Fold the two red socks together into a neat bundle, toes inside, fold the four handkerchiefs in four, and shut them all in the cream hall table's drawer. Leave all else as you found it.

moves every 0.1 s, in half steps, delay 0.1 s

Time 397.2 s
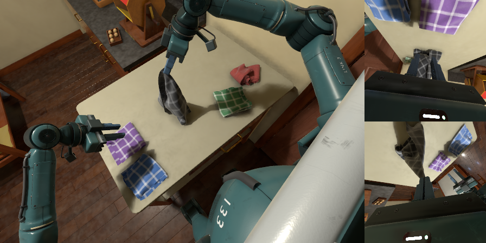C564 R476601347455588484498481402002e571577351 L434630309554576536445500583029e409612217

R512454503512474503500 L492496503
R512452503512474503500 L495498504503500498500
R514450505512476503500 L496500505504500495500
R515452503512476503500 L495500504
R514452502512476503500 L496498505502500496500
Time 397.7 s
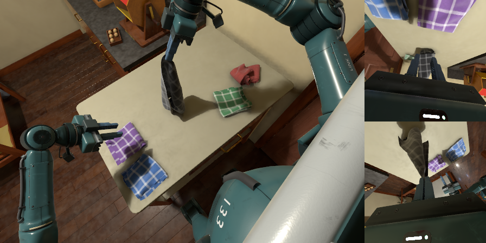C564 R479588348456588484521493402002e571571349 L432630310557573538445500583029e409613217

R515452503512476503500 L496498505503500498500
R515452503512476503500 L495498504503500498500
R515454503512476503500 L495498504502500496500
R508472501508486501500
L500500500502500499500
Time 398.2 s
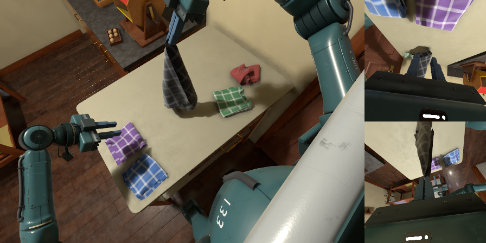C564 R483575349457589485542505409002e570566348 L431629311559570539445500583029e409613218

hold
hold
hold
hold
hold
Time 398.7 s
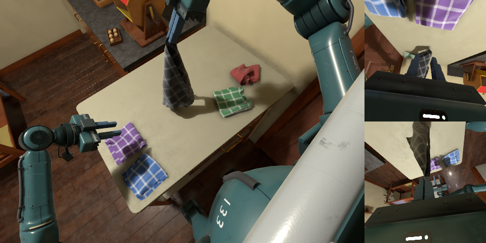C564 R483575349457589485542505409002e570565348 L431629311560570540445499583029e409613218

hold
hold
hold
hold
R500500500500498500500
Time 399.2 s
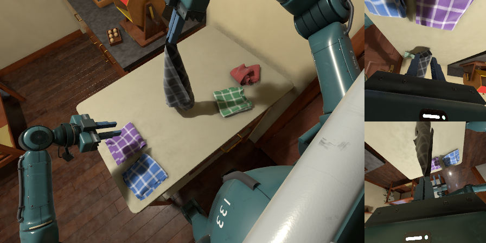C564 R483575349457589485542505409002e570566348 L431629311560570540445500583029e409613217

hold
R500500500
hold
hold
hold
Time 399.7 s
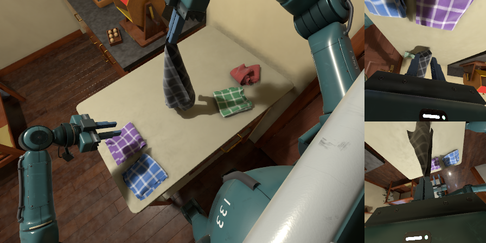C564 R483575349457589485543505410002e570566348 L431629311560570540445500583029e409613217

hold
hold
hold
hold
hold
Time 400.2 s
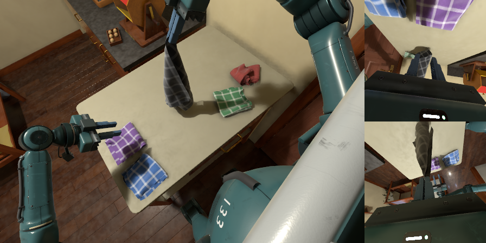C564 R483575349457589485543505410002e570566348 L431629311560570540445500583029e409613217

hold
hold
hold
hold
hold
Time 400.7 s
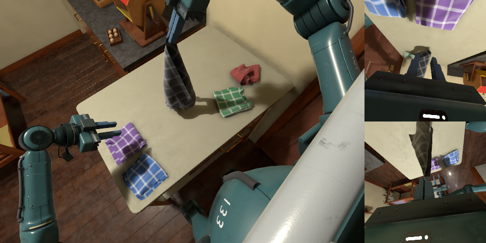C564 R483575349457589485543505410002e570566348 L431629311560570540445500583029e409613218

hold
hold
hold
hold
hold
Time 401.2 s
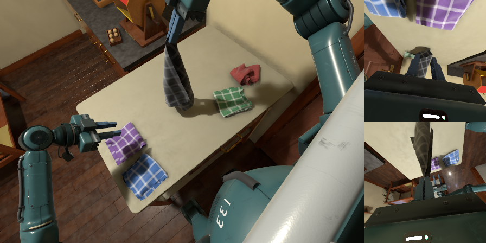C564 R483575349457589485543505410002e570566348 L431629311560570540445500583029e409613218

hold
hold
hold
hold
hold
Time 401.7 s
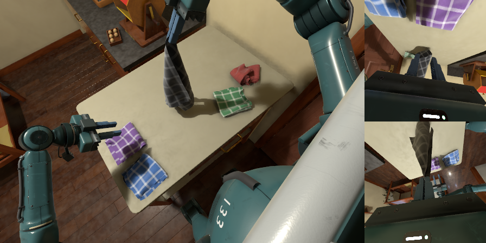C564 R483575349457589485543505410002e570566348 L431629311560570540445500583029e409613218

hold
hold
hold
hold
hold
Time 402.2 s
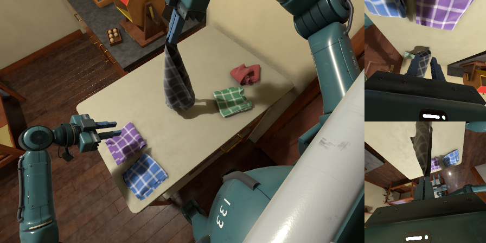C564 R483575349457589485543505410002e570566348 L431629311560570540445500583029e409613218

hold
hold
hold
hold
hold
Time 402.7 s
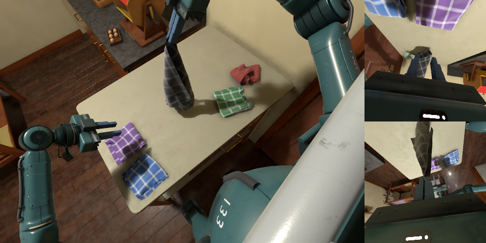C564 R483575349457589485543505410002e570566348 L431629311560570540445500583029e409613218

hold
hold
hold
hold
hold
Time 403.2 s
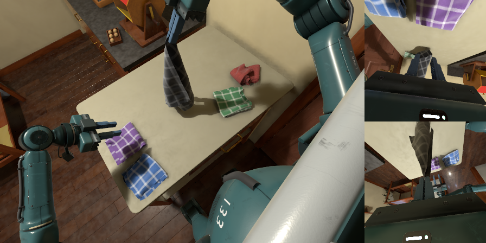C564 R483575349457589485543505410002e570566348 L431629311560570540445500583029e409613218

hold
hold
hold
hold
hold
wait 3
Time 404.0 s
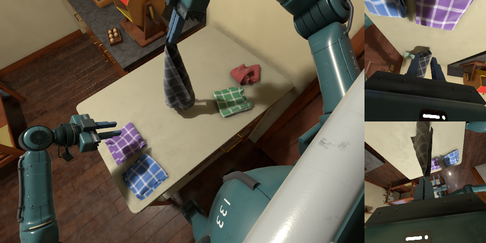C564 R483575349457589485543505410002e570566348 L431629311560570540445500583029e409613217

hold
hold
hold
hold
hold
R500494500498510501500e509490498 L504500505500498500500
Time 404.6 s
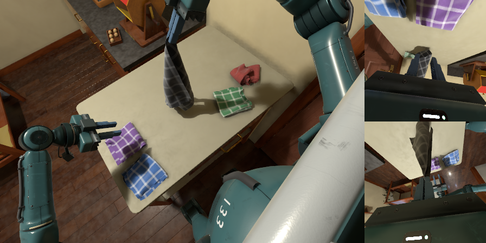C564 R483575349457589485543505410002e570566348 L431629311560570540445500583029e409613218

R500490500498518501500 L508498507500496500500
R500488500500520503500 L511496507502496499500
R500488500501522502500 L509496508502496499500
R500488500500522500500 L509496508502496499500
R500490500498522501500 L509496508500494497500
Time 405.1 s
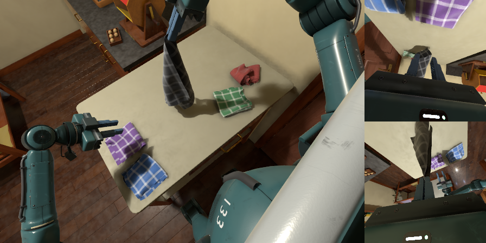C564 R483573349454588491529505404002e572563347 L432628312559569542442499582029e409614218

R501492502498522501500 L508496507500494497500
R501496502498524501500 L509496508502496499500
R500498500497524502500 L509496508502496499500
R500500500497524502500 L509496508502496499500
R502500499497524502500 L509496508502496499500
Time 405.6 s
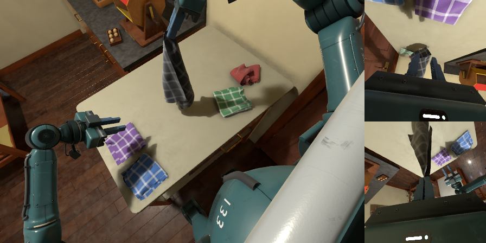C564 R483571349452588499507503400002e574561347 L435627315558568545439500579029e410614218

R502498499497524502500 L509496508503496498500
R502498499498524501500 L508496507503494498500
R500498500498524501500e508486494 L508496507
R500498500497524502500 L508496507502496499500e497494500
R503498500497524502500 L511496507500494497500
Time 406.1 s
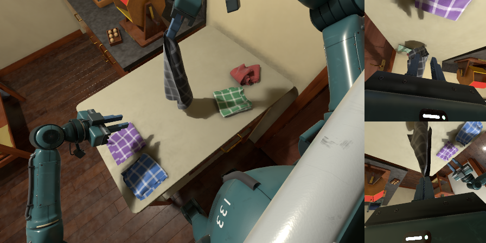C564 R484571349451587508485501401002e576559346 L437626317557566549435499576029e410615218

R503500500497524502500 L508496507502494499500
R502500499498524501500 L509496508502496499500
R500500500496524501500 L510496510502496499500
R500500500494526502500 L513494510503496498500
R503500500494526502500 L513496510502494499500
